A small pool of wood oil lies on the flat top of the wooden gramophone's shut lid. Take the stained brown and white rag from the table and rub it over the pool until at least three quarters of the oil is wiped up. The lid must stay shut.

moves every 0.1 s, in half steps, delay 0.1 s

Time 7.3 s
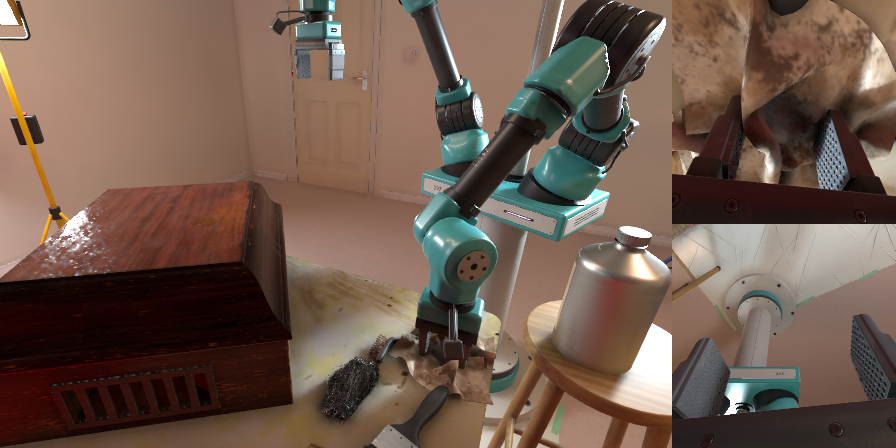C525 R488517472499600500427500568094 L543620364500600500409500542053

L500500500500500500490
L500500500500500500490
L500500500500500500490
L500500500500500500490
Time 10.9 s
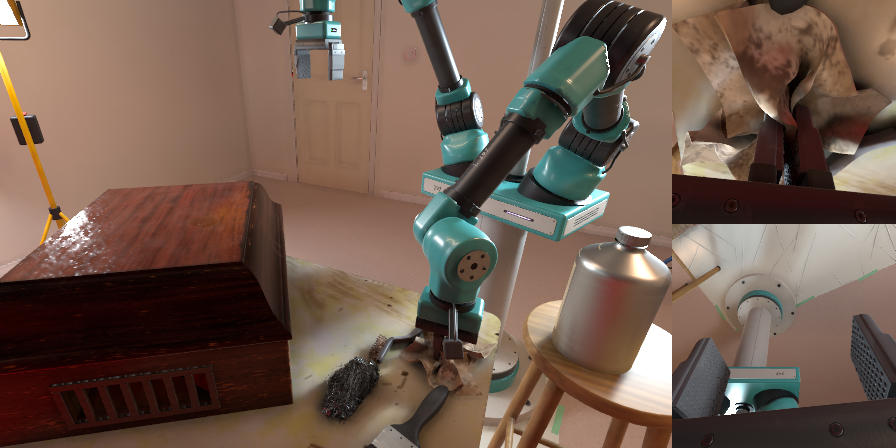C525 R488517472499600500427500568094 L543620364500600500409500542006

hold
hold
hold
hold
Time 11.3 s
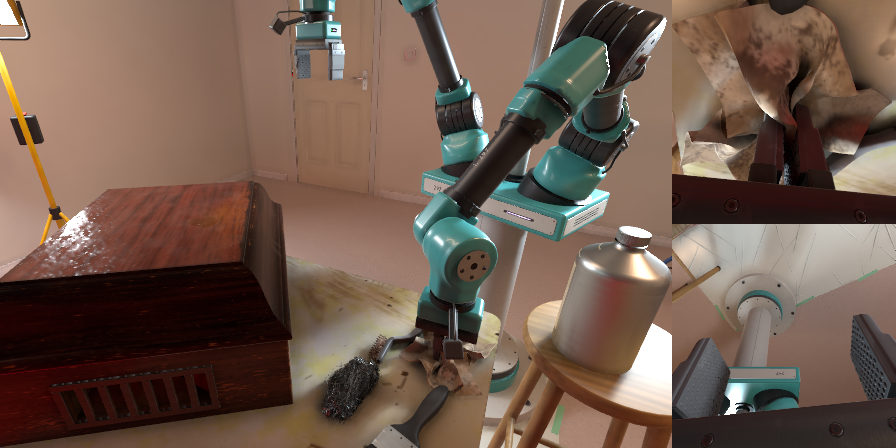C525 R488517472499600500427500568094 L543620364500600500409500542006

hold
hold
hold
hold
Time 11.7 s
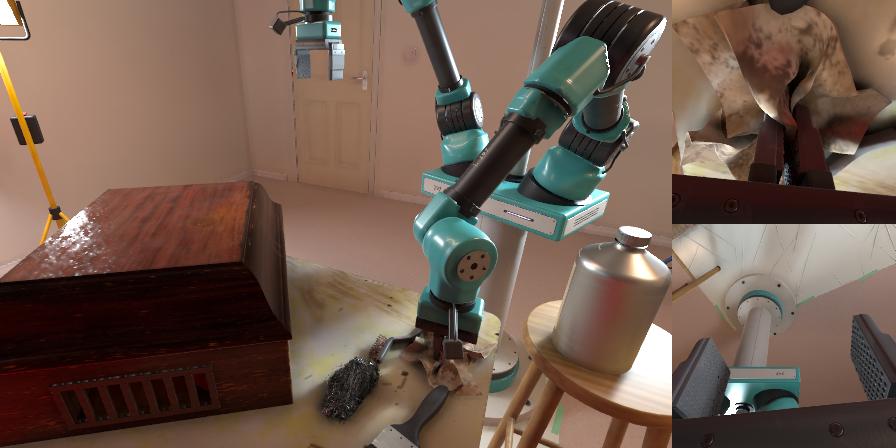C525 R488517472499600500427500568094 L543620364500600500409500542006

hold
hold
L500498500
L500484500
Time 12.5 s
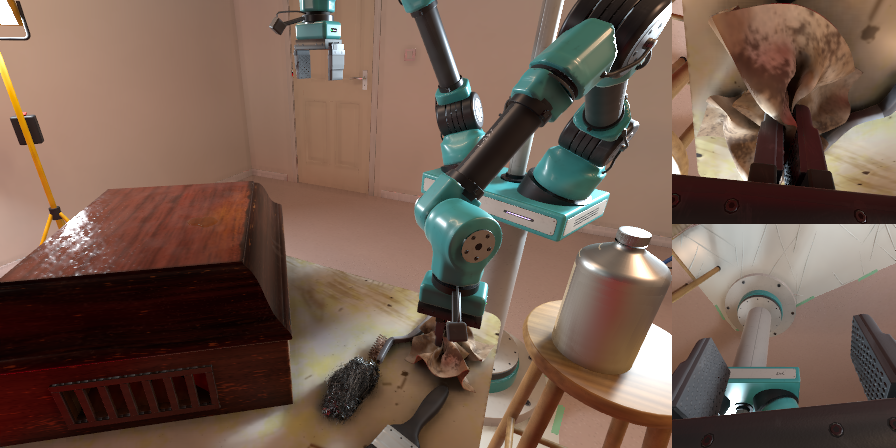C525 R488517472499600500427500568094 L543610364500600500409500542006

L500418500
L500434500
L500456500
L500478500
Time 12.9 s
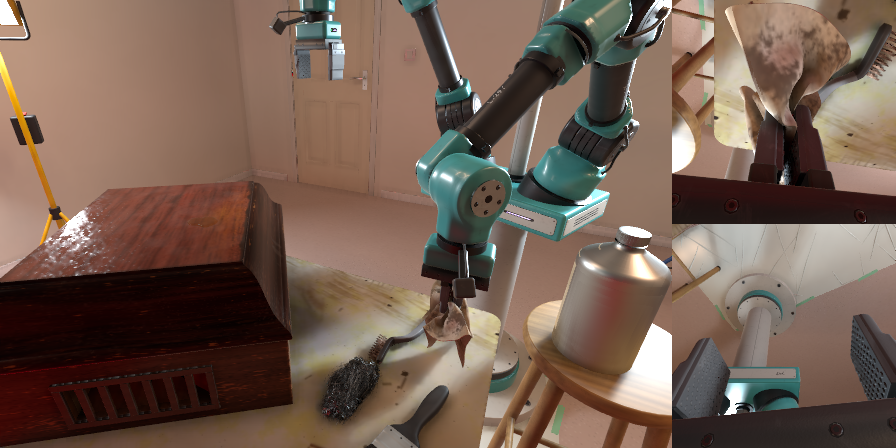C525 R488517472499600500427500568094 L543594364500600500409500542006

L500494500
hold
hold
hold
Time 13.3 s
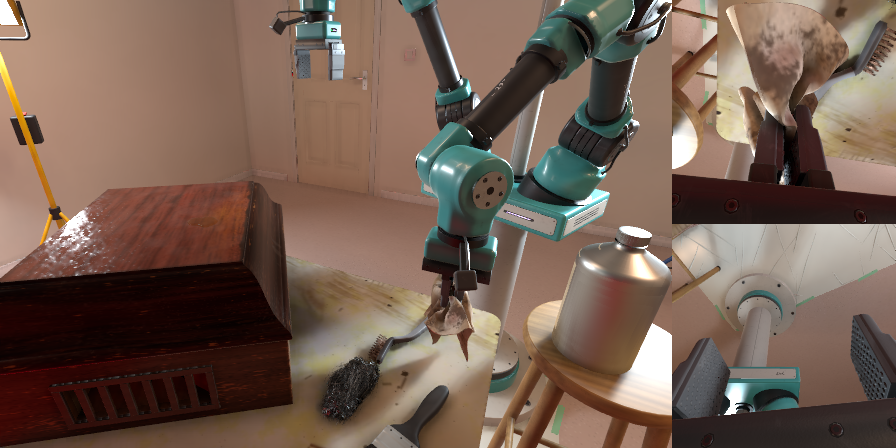C525 R488517472499600500427500568094 L543593364500600500409500542006

hold
hold
hold
hold
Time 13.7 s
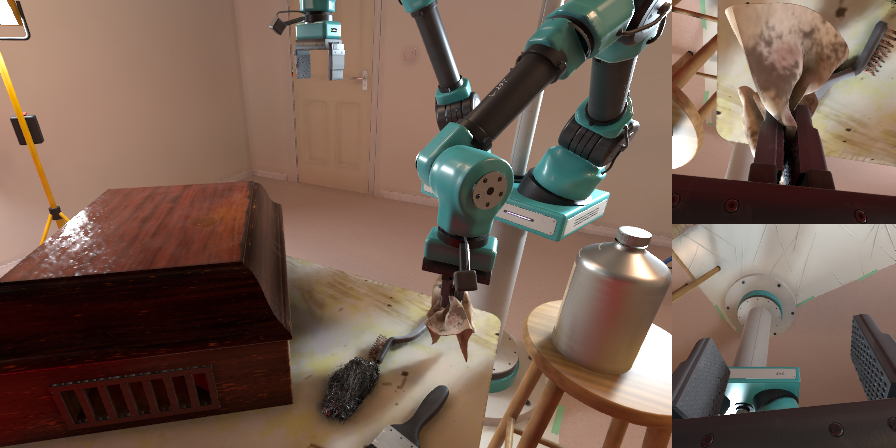C525 R488517472499600500427500568094 L543593364500600500409500542006

hold
hold
hold
hold
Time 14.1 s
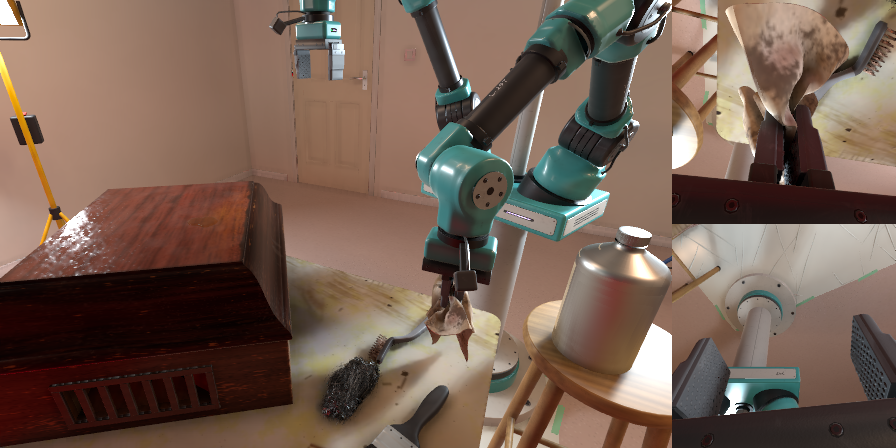C525 R488517472499600500427500568094 L543593364500600500409500542006

hold
hold
L497496499498500501500
L483478502496502505500
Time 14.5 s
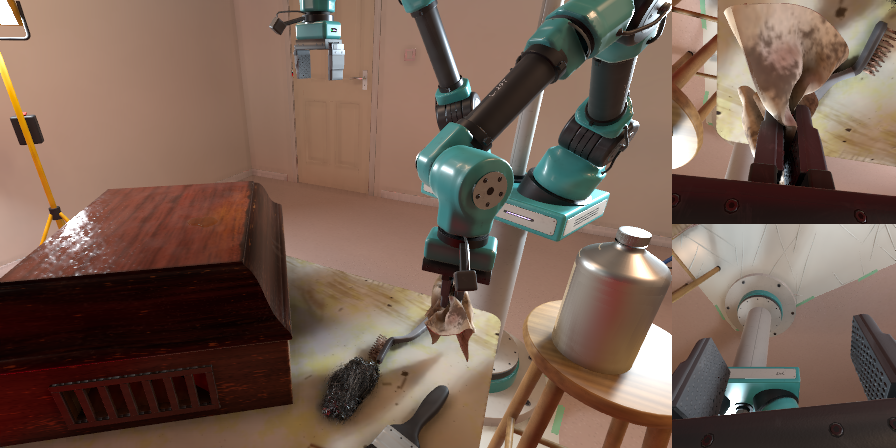C525 R488517472499600500427500568094 L543593364500600500409500542006

L466458504494504510500
L449436506489504517500
L437420508487506523500
L432412508485508524500
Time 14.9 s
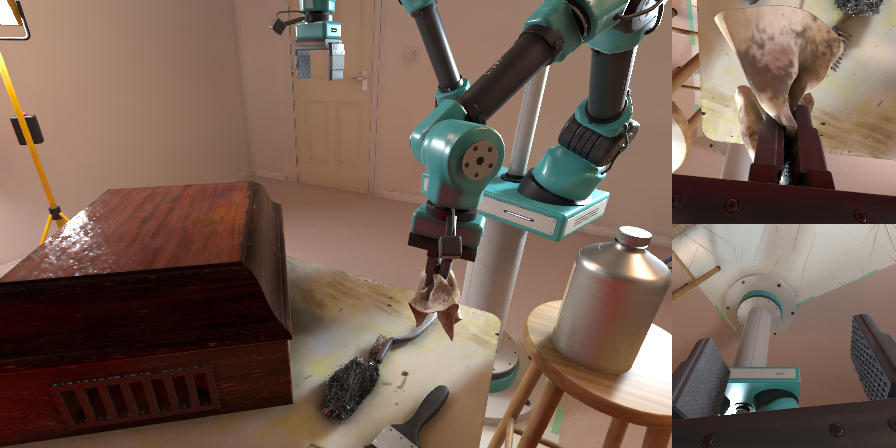C525 R488517472499600500427500568094 L534582365490599494411494545006

L430412509485508524500
L431412511486506525500
L428410509486506525500
L423412509486508525500
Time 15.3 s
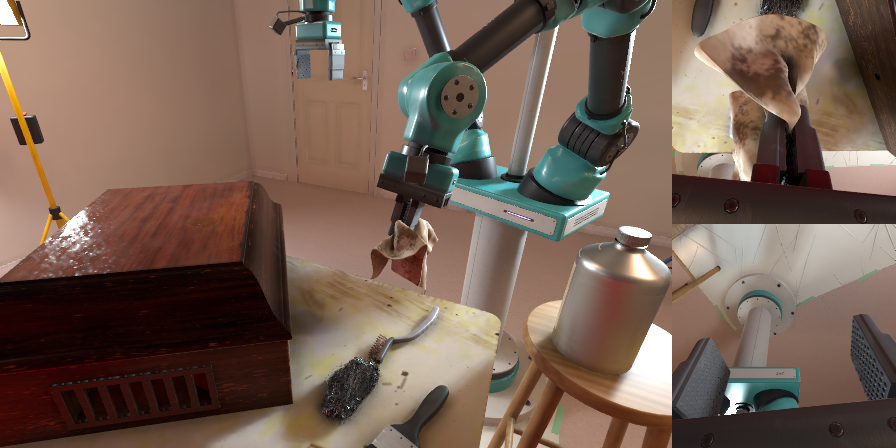C525 R488517472499600500427500568094 L519562367471594484415483551004

L420418510484508526500
L413426512483508527500
L405436512484508526500
L399448510486508525500
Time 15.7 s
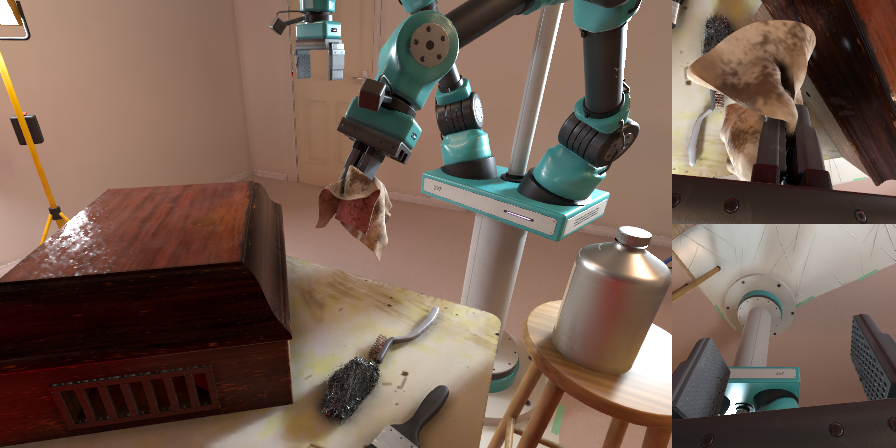C525 R488517472499600500427500568094 L501545369453585475423474558004

L393462511487506523500
L388476511486506521500
L386488510486506521500
L389498508488506520500
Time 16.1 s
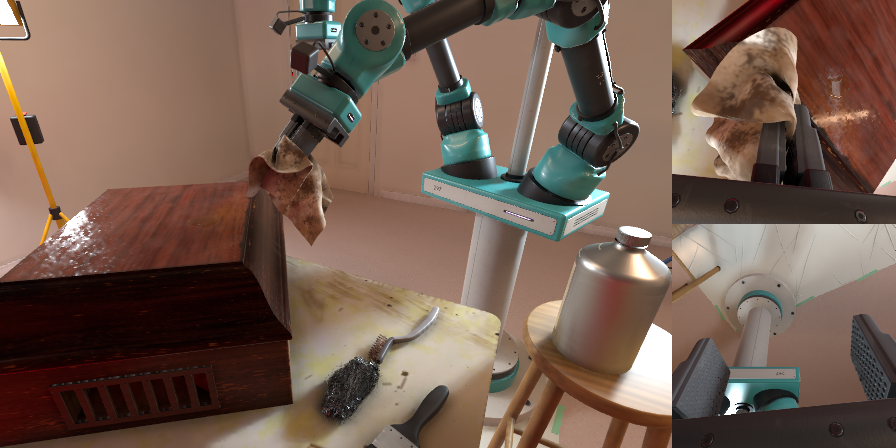C525 R488517472499600500427499568094 L477537371439573470431469565004

L388502511490506519500
L392510514490504519500
L401520518490504519500
L419532527493504513500
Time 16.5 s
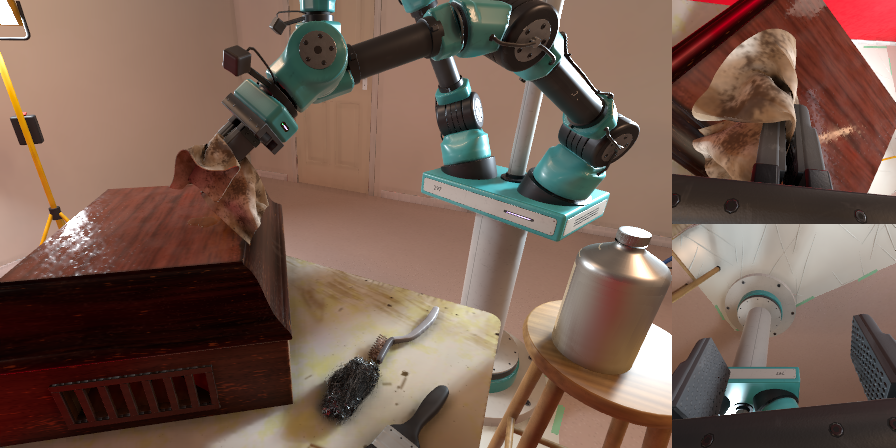C525 R488517472499600500427499568094 L453538374428561467438465570004

L438540533
L452548537
L460554539
L468552535498500501500
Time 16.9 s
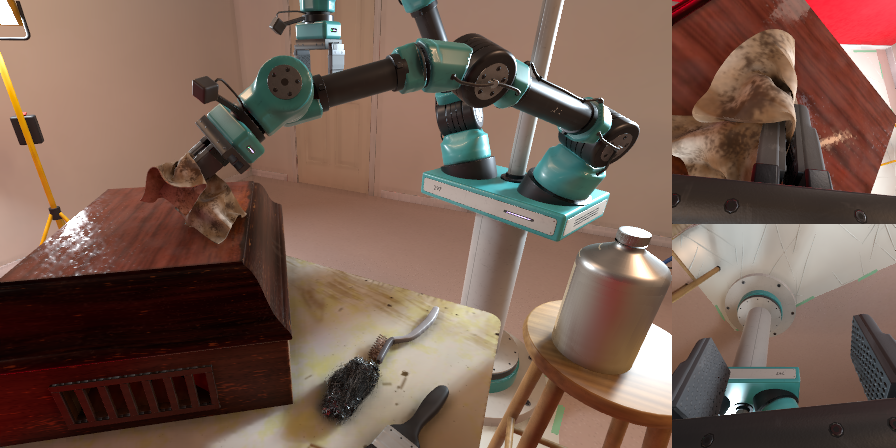C525 R488517472499600500427500568094 L440547381426558467440464572004

L476550524
L486544512
L491538505
L496520500
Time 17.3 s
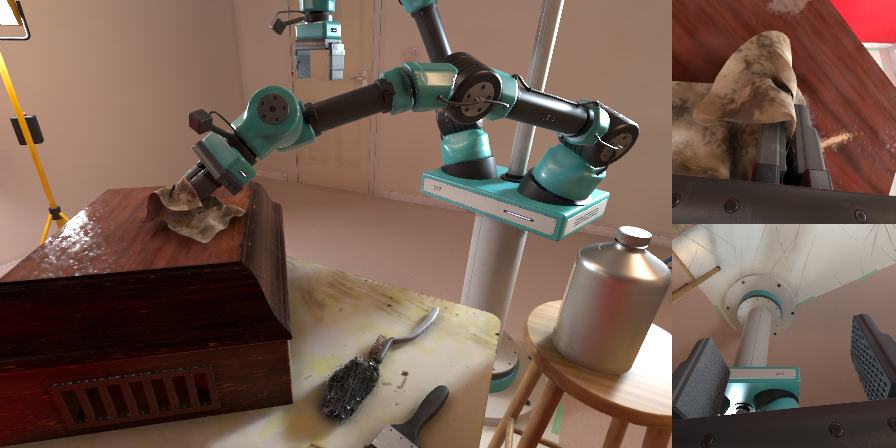C525 R487517472499600500427500568094 L435556386426558466440465572004

hold
L500500500
hold
hold
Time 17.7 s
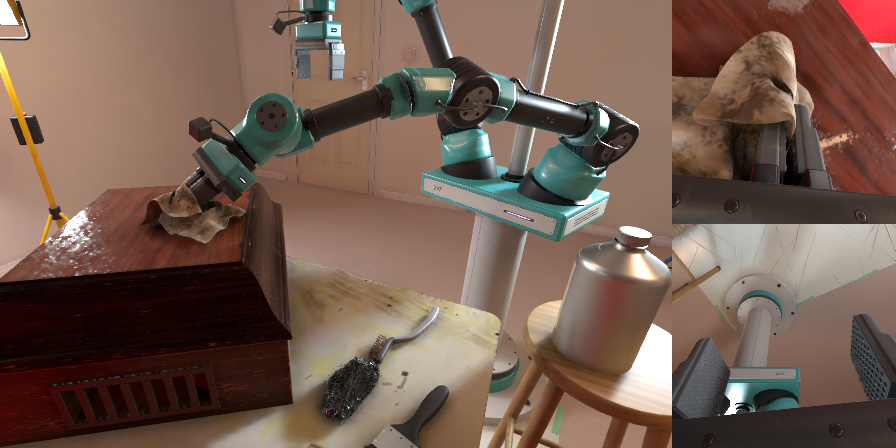C525 R488517472499600500427500568094 L435559386425557466440464572004

hold
hold
hold
hold
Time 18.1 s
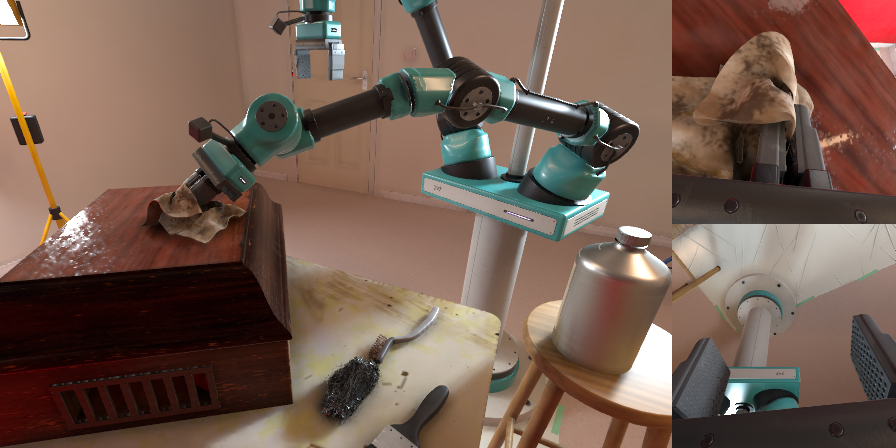C525 R488517472499600500427500568094 L435559386425557466440464572004

hold
hold
hold
hold
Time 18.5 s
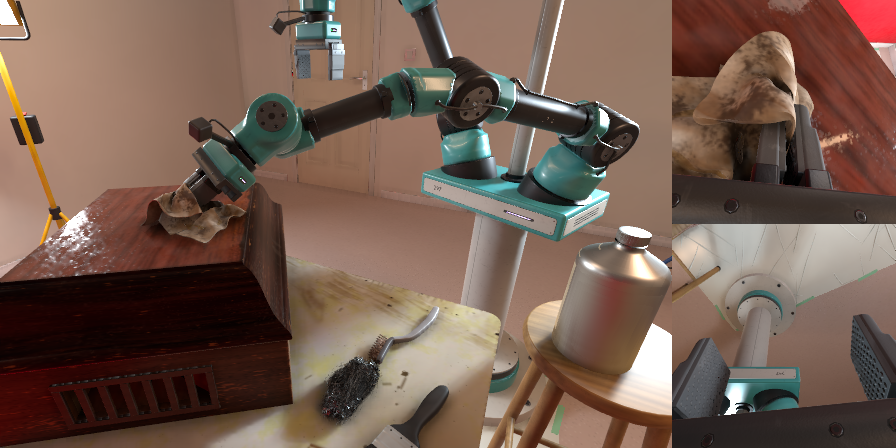C525 R488517472499600500427500568094 L435559386425557466440464572004

hold
hold
hold
hold
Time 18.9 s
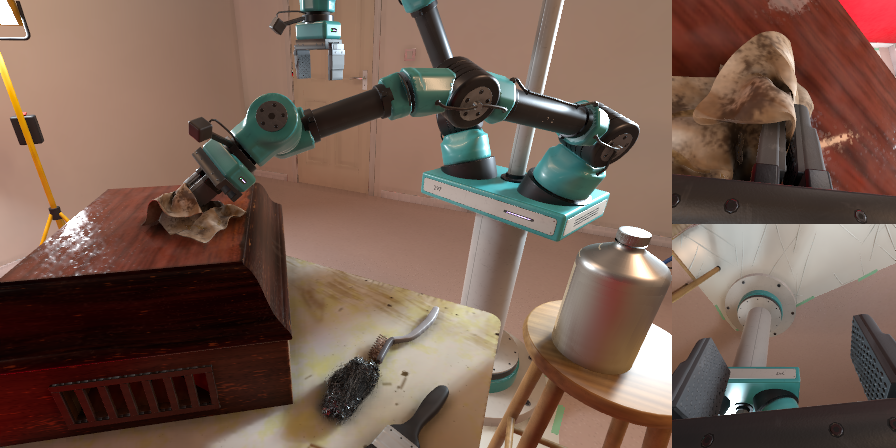C525 R488517472499600500427500568094 L435559386425557466440464572004

hold
hold
hold
hold
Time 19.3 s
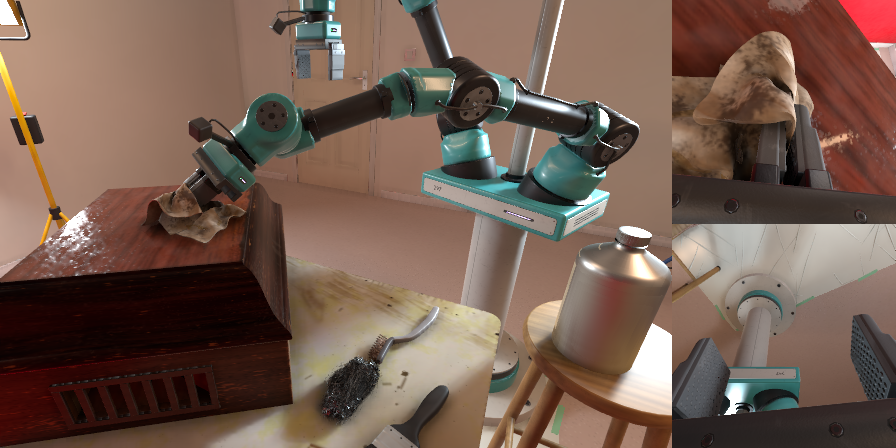C525 R488517472499600500427500568094 L435559386425557466440464572004

hold
hold
hold
hold
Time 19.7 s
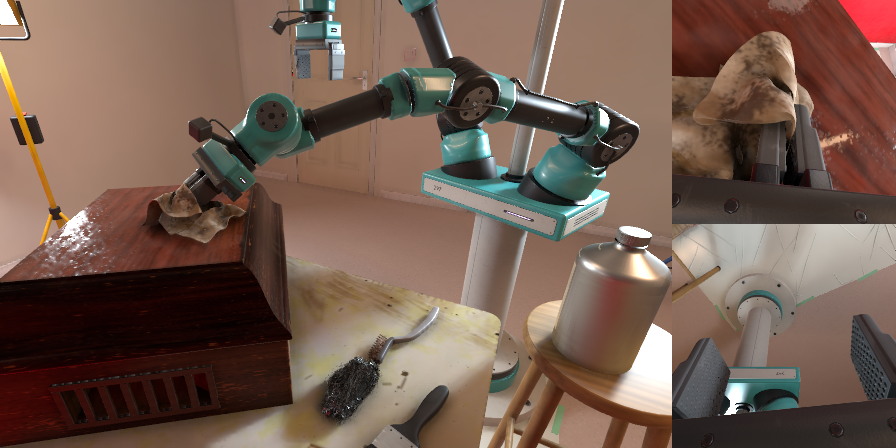C525 R488517472499600500427500568094 L435559386425557466440464572004

hold
hold
hold
hold
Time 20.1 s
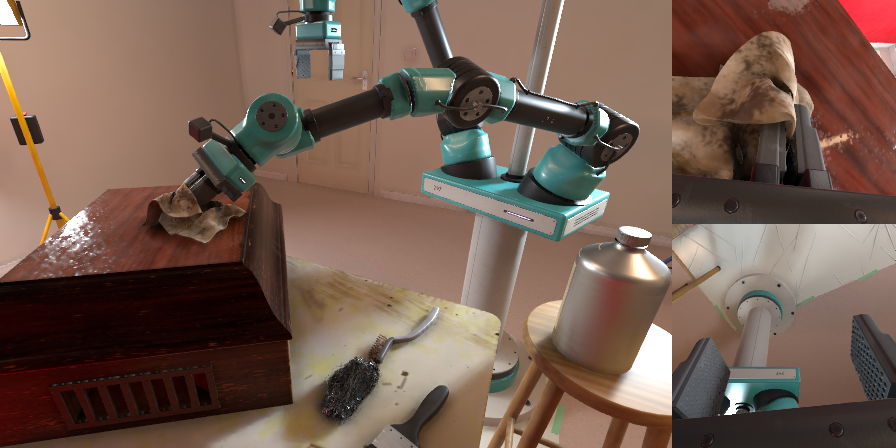C525 R488517472499600500427500568094 L435559386425557466440464572004

hold
hold
hold
hold
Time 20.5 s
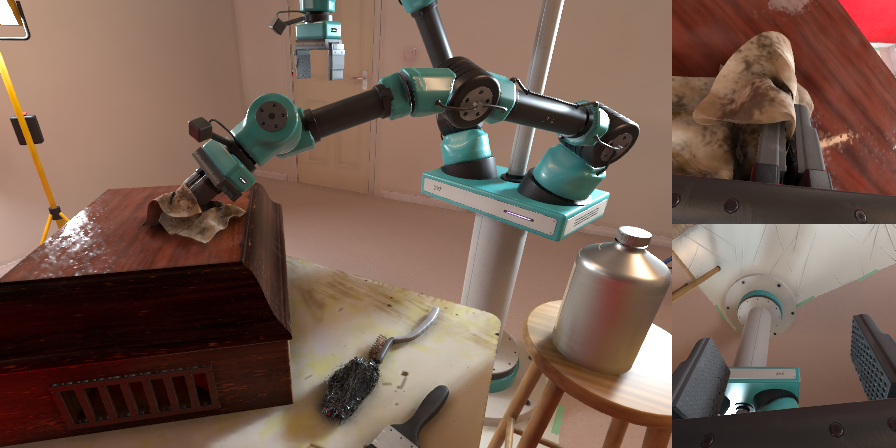C525 R488517472499600500427500568094 L435559386425557466440464572004

hold
hold
hold
hold
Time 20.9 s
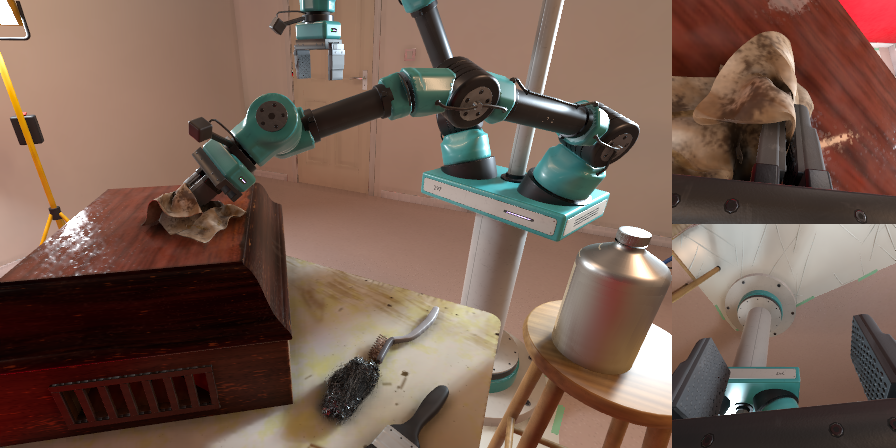C525 R488517472499600500427500568094 L435559386425557466440464572004

hold
hold
hold
hold
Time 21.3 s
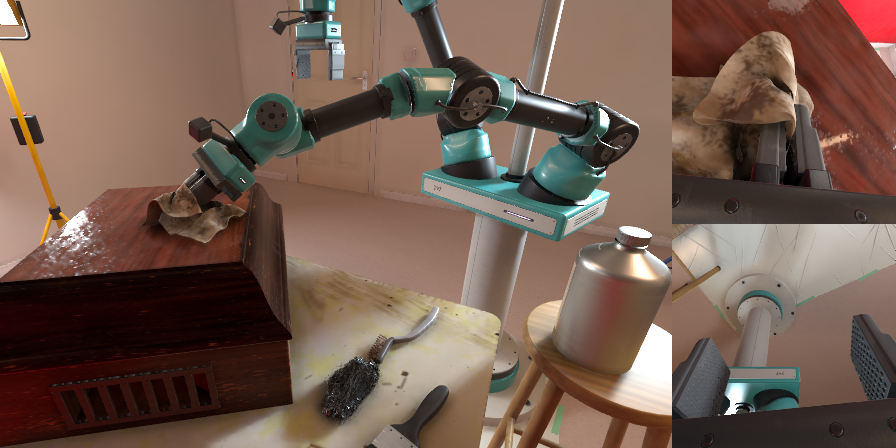C525 R488517472499600500427500568094 L435559386425557466440464572004

hold
hold
hold
hold
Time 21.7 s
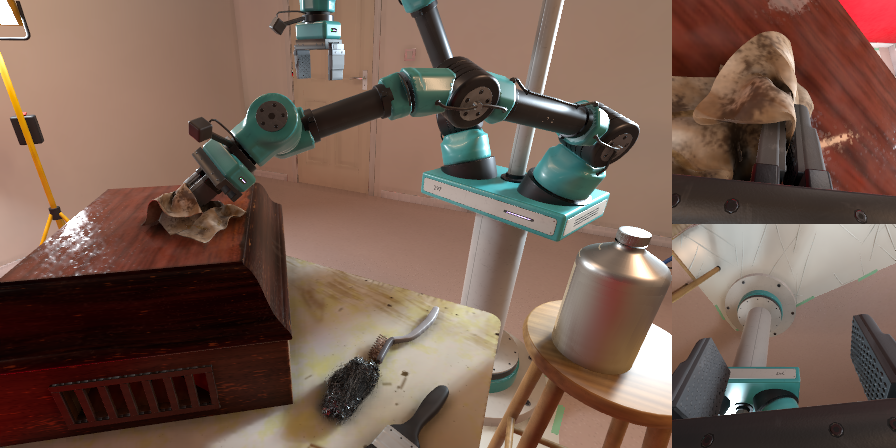C525 R488517472499600500427500568094 L435559386425557466440464572004

hold
hold
hold
hold
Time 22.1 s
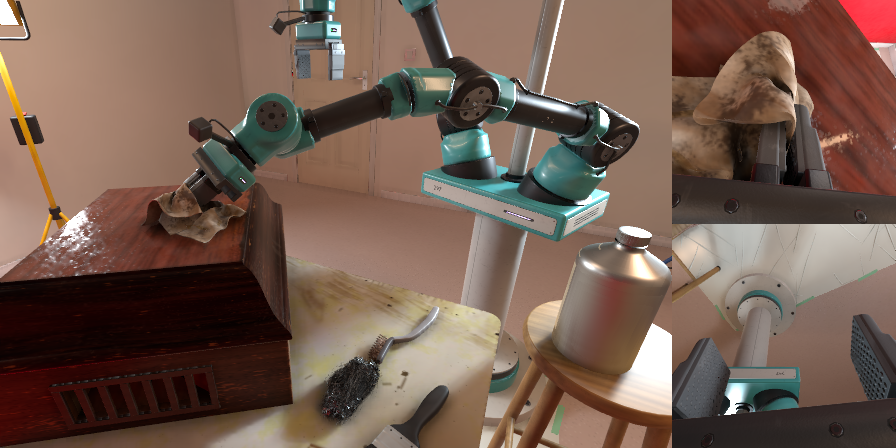C525 R488517472499600500427500568094 L435559386425557466440464572004

hold
hold
hold
hold
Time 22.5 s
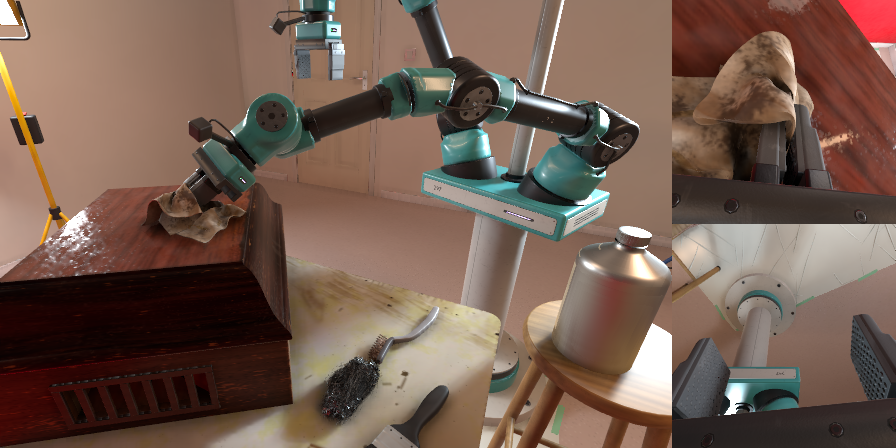C525 R488517472499600500427500568094 L435559386425557466440464572004

hold
hold
hold
hold
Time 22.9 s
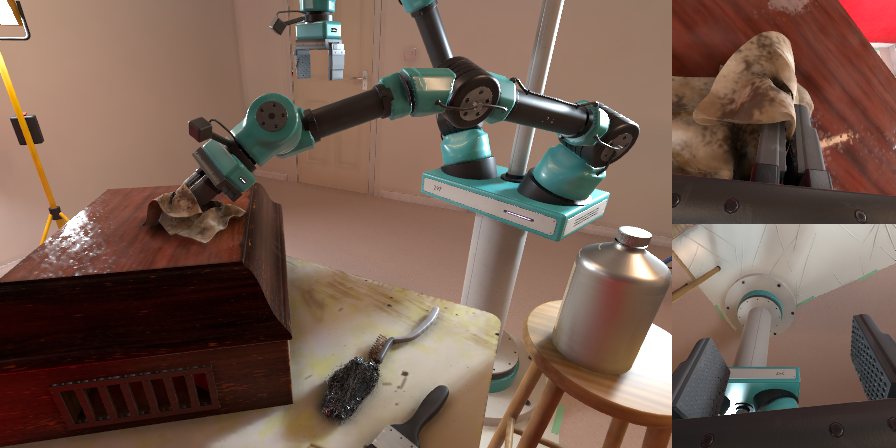C525 R488517472499600500427500568094 L435559386425557466440464572004

hold
hold
hold
hold
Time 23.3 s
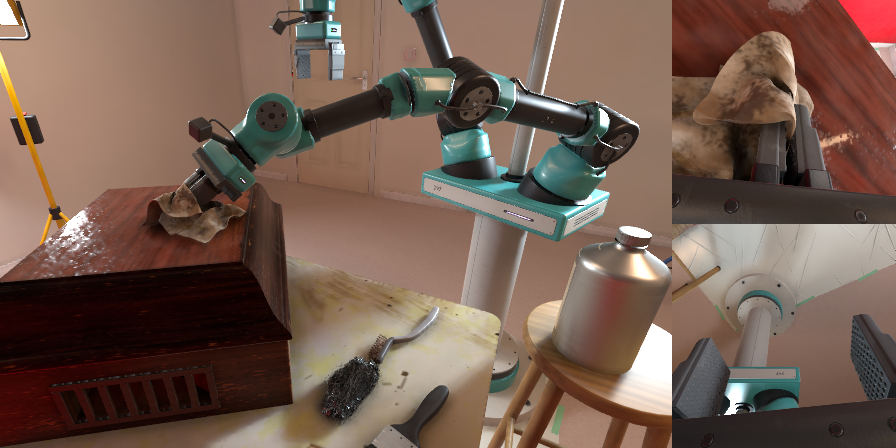C525 R488517472499600500427500568094 L435559386425557466440464572004

hold
hold
L502500499
L506504499
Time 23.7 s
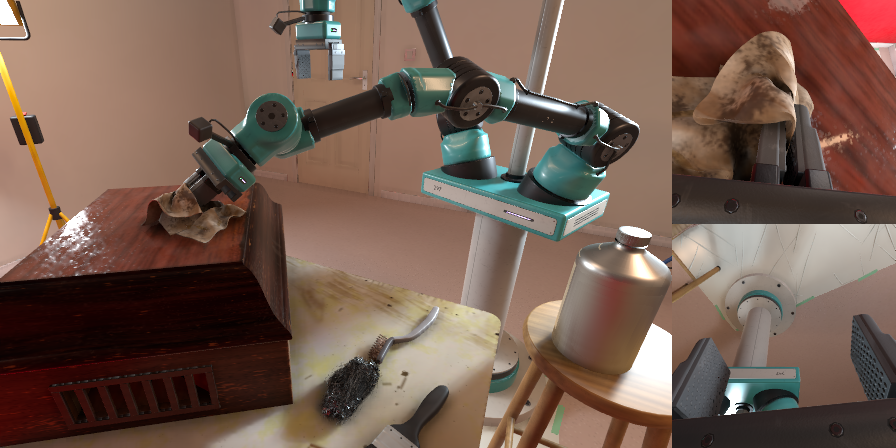C525 R488517472499600500427500568094 L435559386425557466440464572004

L509506500
L507506496
L505506493
L502506490
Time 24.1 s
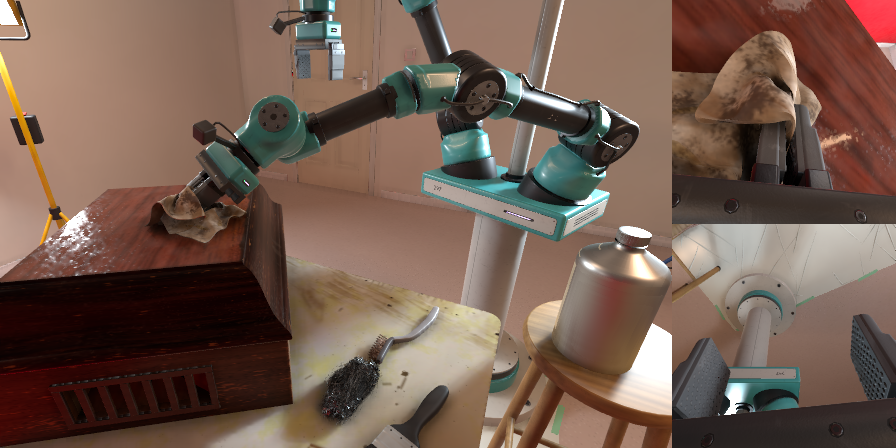C525 R488517472499600500427500568094 L436560385425557466440464572004

L498506492
L495508496
L493506499
L491508505
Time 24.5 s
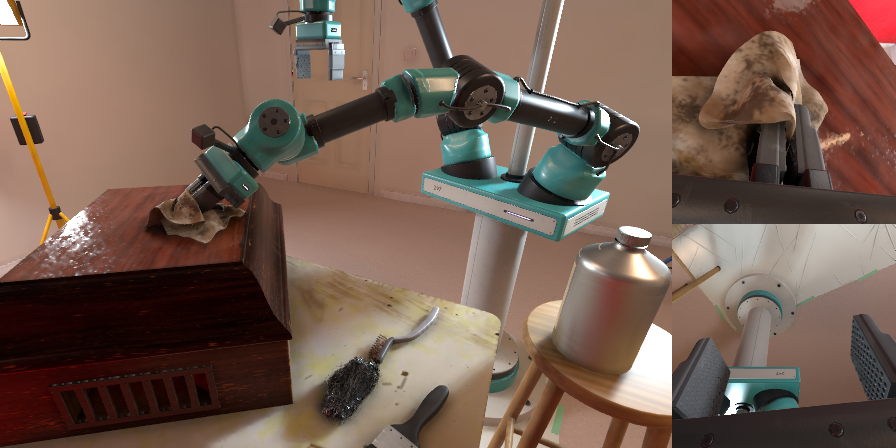C525 R488517472499600500427500568094 L436561384425557466440464572004

L493508508
L497508511
L501508511
L508508507
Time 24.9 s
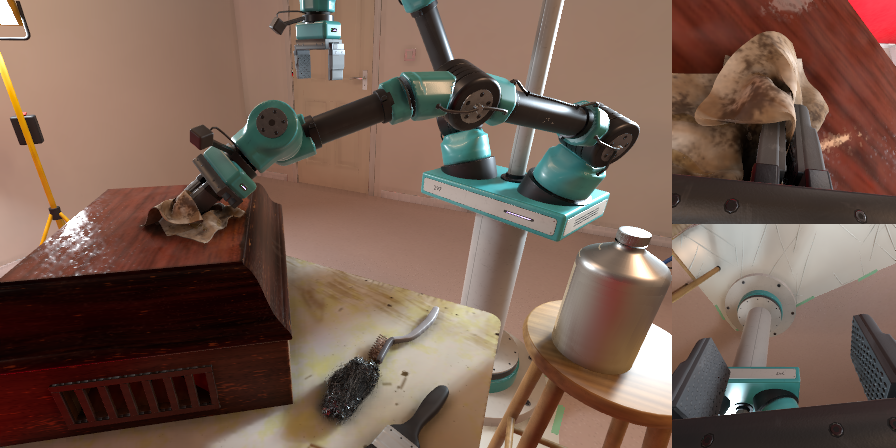C525 R488517472499600500427500568094 L435561385425557466440465572004

L513508500
L516508492
L516508483
L509508482
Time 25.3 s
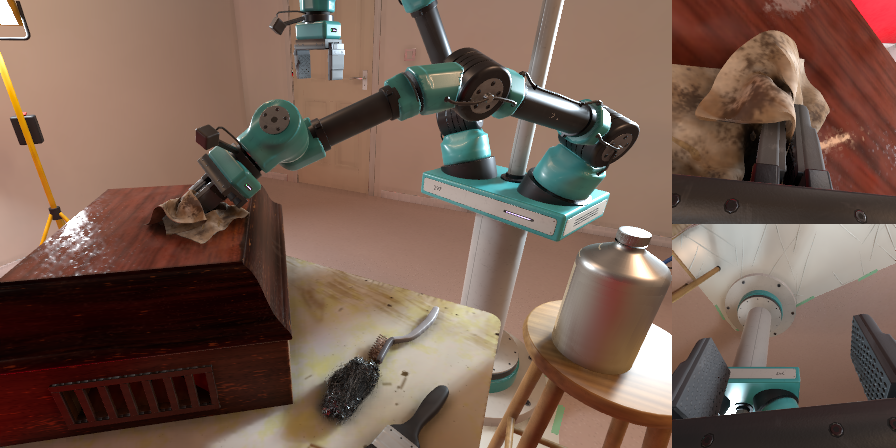C525 R488517473499600500427500568094 L437561384425557466440464572004

L500508487
L491508491
L487508500
L485508510
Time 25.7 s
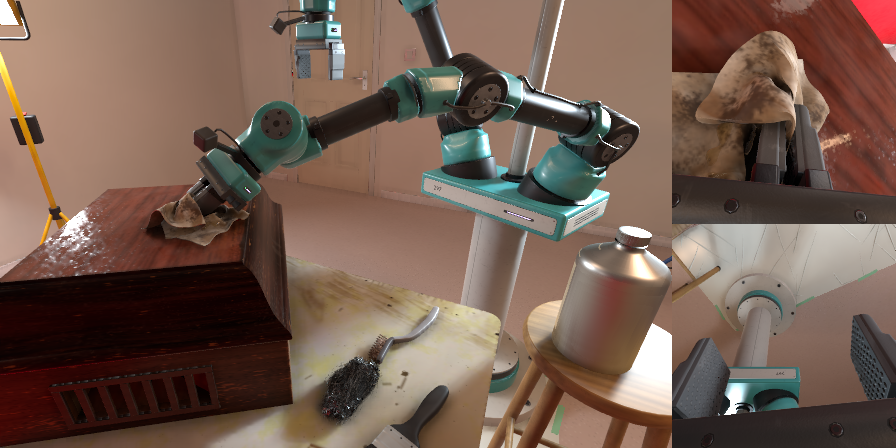C525 R488517472499600500427500568094 L437561382425557466440464572004

L486508516
L492508520
R500500500 L501508515
L513508507
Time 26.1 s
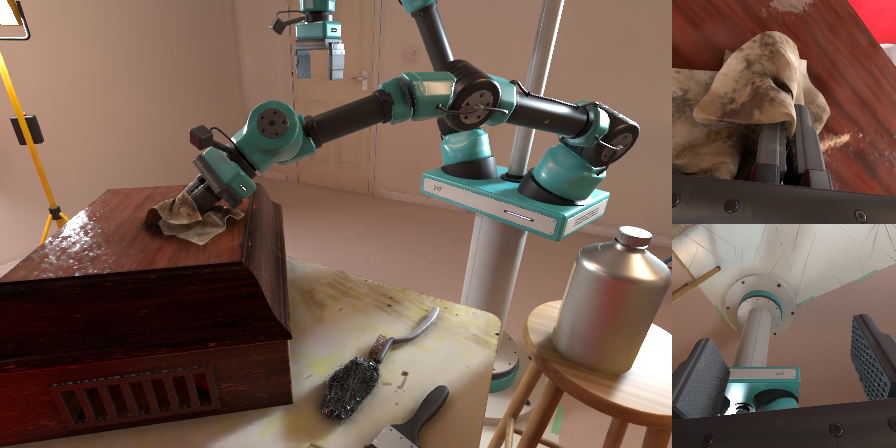C525 R488517472499600500427500568094 L435561385425557466440465572004

L523508497
L527508483
L525508474
L514508470
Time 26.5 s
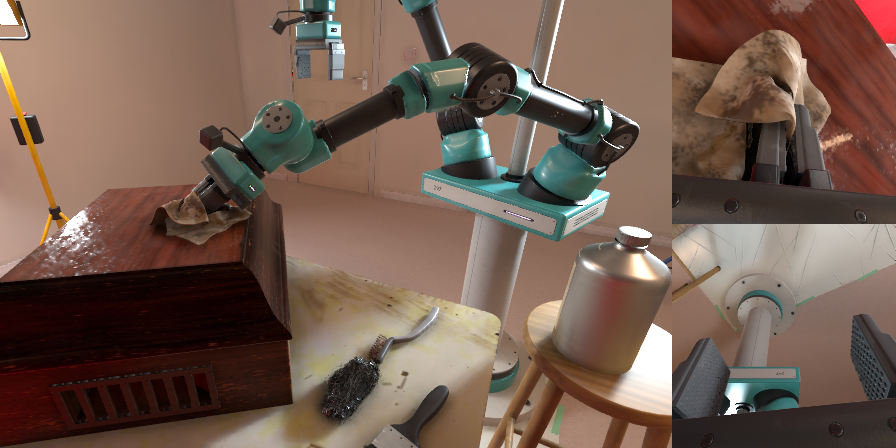C525 R488517473499600500427500568094 L439561384425557466440464572004

L500508475
L487508489
L478508505
L472508519
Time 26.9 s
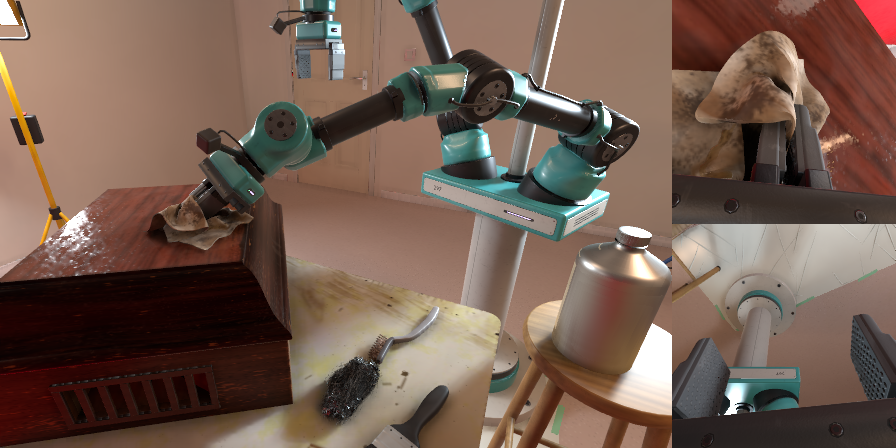C525 R488517472499600500427500568094 L439561379425557466440464572004

L476508528
L487508532
L501508524
L514508513
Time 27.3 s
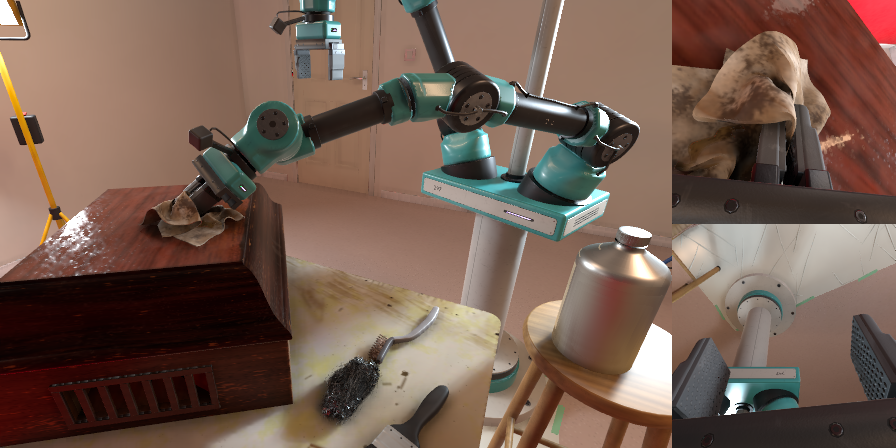C525 R488517472499600500427500568094 L435561383425557466440464572004

L526508498
L534508482
L532508470
R500500500 L526508464
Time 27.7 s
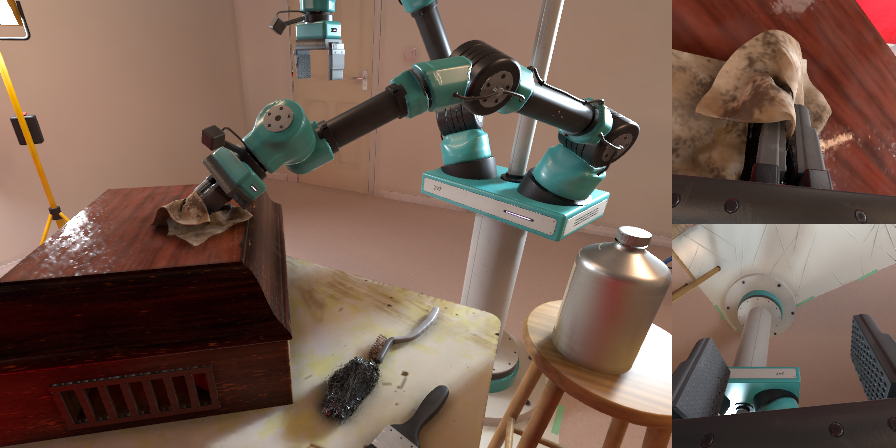C525 R488517472499600500427500568094 L440561383425557466440465572004

L515508465
L499508473
L485508488
L473508505
